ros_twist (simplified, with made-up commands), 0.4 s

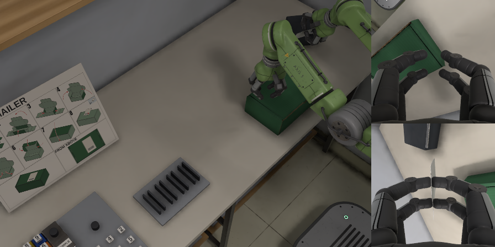R 606 -178 200, 56 -20 -81, -75 31 -59, 0, tips 18 -8 130, 18 4 130, -18 6 125, -18 -7 127. L 527 138 181, 3 -6 -100, 57 82 -4, 20, tips 18 19 145, 18 -17 144, -18 -17 144, -18 19 144. Base. Camera 23 961 1237, 44 -41 -80, -68 -73 0

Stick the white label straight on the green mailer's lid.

right_twist: {linear: {x: -0.112, y: 0.181, z: -0.036}, angular: {x: -0.06, y: -0.26, z: 0.63}}
right_gripper: {position: 0.000}
right_thumb: {thumb_x: 0.000, thumb_y: 0.000, thumb_z: 0.000}
right_index: {index_x: 0.000, index_y: 0.000, index_z: 0.000}
right_middle: {middle_x: 0.000, middle_y: 0.000, middle_z: 0.000}
right_ring: {ring_x: 0.000, ring_y: 0.000, ring_z: 0.000}
left_twist: {linear: {x: 0.083, y: -0.117, z: 0.004}, angular: {x: -0.09, y: -0.08, z: -0.99}}
left_gripper: {position: 0.034}
left_thumb: {thumb_x: 0.000, thumb_y: 0.014, thumb_z: 0.005}
left_index: {index_x: 0.000, index_y: -0.023, index_z: 0.008}
left_middle: {middle_x: 0.000, middle_y: -0.024, middle_z: 0.007}
left_ring: {ring_x: 0.000, ring_y: 0.018, ring_z: 0.006}
cmd_vel: {linear: {x: 0.000, y: 0.000}, angular: {z: 0.000}}
